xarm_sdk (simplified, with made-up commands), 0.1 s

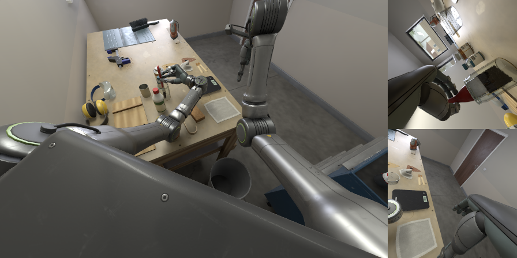R 709 22 305, 0 0 -100, 100 0 0, 114, tips 18 -13 147, 25 124 148, 5 125 149, -15 125 145, -33 123 122. L 694 457 157, -50 86 1, -86 -50 -4, 17, tips 18 -36 148, 28 -71 149, 7 -71 149, -12 -51 67, -26 -50 61. Camera 123 27 652, 50 20 -84, 36 -93 0
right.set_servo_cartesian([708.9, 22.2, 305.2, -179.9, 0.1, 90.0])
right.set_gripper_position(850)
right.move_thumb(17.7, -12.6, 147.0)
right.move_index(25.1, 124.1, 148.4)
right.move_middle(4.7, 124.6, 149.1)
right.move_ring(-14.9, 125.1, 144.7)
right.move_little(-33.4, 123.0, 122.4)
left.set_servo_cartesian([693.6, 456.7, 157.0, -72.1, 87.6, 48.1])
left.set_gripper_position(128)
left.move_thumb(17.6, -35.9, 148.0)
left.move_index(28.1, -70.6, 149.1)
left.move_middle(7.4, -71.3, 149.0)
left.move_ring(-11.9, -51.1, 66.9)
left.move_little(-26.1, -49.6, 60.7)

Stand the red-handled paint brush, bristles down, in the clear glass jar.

right.set_servo_cartesian([708.8, 22.1, 305.2, -179.9, 0.0, 89.9])
left.set_servo_cartesian([693.5, 456.4, 151.8, -76.8, 87.7, 43.3])
left.set_gripper_position(17)
left.move_thumb(19.7, -57.8, 141.2)
left.move_index(26.1, -61.0, 145.2)
left.move_middle(6.7, -60.5, 144.3)
left.move_ring(-12.0, -51.4, 66.8)
left.move_little(-25.3, -48.8, 61.1)
